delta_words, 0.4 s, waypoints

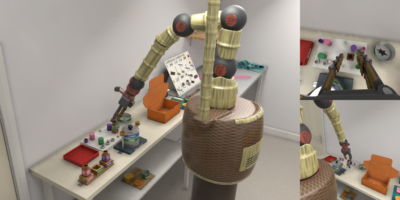R -195 801 1568, -47 86 18, 36 0 93, 48. Base. Camera 913, 1 40 92, 100 -1 0

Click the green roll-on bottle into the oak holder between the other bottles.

R left 2 down 43 away 1 ccw 5 tipleft 1 B500500500
